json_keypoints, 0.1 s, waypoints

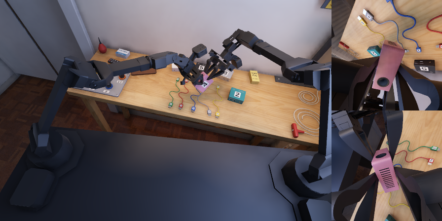R 450 -125 143, -41 51 -76, 88 43 -19, 30. L 430 -93 131, 18 -65 -73, 86 47 -20, 29. Camera -136 7 695, 56 6 -82, 10 -99 0
{"right": {"points": [499.7, -185.5, 234.1, 428.2, -135.4, 148.1, 471.8, -114.0, 138.6]}, "left": {"points": [408.2, -14.3, 218.9, 451.1, -81.4, 125.9, 409.4, -104.1, 135.7]}}

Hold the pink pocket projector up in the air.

{"right": {"points": [499.5, -185.4, 235.3, 419.3, -139.8, 151.0, 480.6, -109.1, 138.1]}, "left": {"points": [408.0, -14.7, 219.2, 446.9, -83.5, 126.9, 413.8, -101.8, 134.6]}}
